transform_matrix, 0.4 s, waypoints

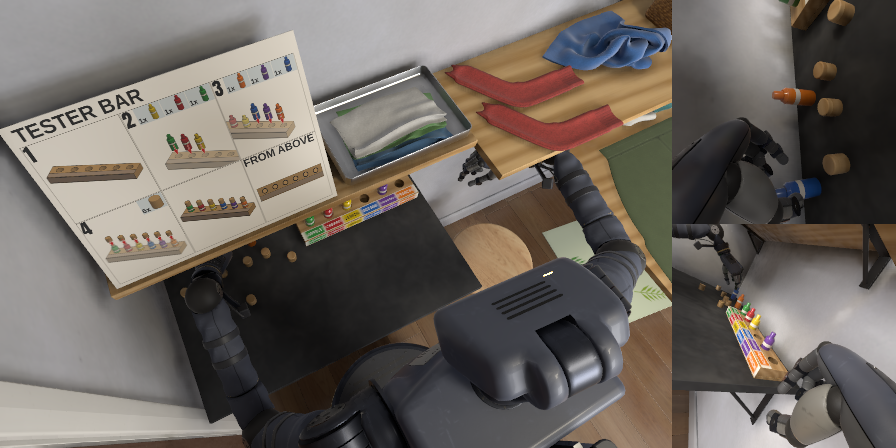R 469 -386 73, 16 50 -85, 52 69 50, 10, tips 15 29 124, 15 65 125, 6 43 74, -10 40 66, -21 39 60. L 587 320 70, 48 35 -80, -59 81 0, 22, tips 15 -21 124, 15 -72 125, 6 -44 74, -10 -40 66, -22 -39 60. Base. Camera 98 219 1085, 38 -20 -90, -47 -88 0
right matrix: -0.838 0.522 0.160 0.469 0.525 0.691 0.497 -0.386 0.149 0.500 -0.853 0.073; gripper: 0.010; thumb: 0.015 0.029 0.124; index: 0.015 0.065 0.125; middle: 0.006 0.043 0.074; ring: -0.010 0.040 0.066; little: -0.021 0.039 0.060
left matrix: -0.648 -0.587 0.485 0.587 -0.470 0.810 0.352 0.320 -0.599 0.000 -0.801 0.070; gripper: 0.022; thumb: 0.015 -0.021 0.124; index: 0.015 -0.072 0.125; middle: 0.006 -0.044 0.074; ring: -0.010 -0.040 0.066; little: -0.022 -0.039 0.060
base: 0.000 0.000 0.000

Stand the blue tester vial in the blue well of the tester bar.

right matrix: -0.838 0.522 0.160 0.469 0.525 0.691 0.497 -0.386 0.149 0.501 -0.853 0.073; index: 0.015 0.064 0.125; middle: 0.006 0.044 0.074
left matrix: -0.647 -0.587 0.486 0.614 -0.470 0.810 0.352 0.337 -0.600 0.000 -0.800 0.060; gripper: 0.021; middle: 0.006 -0.044 0.075; little: -0.021 -0.039 0.060
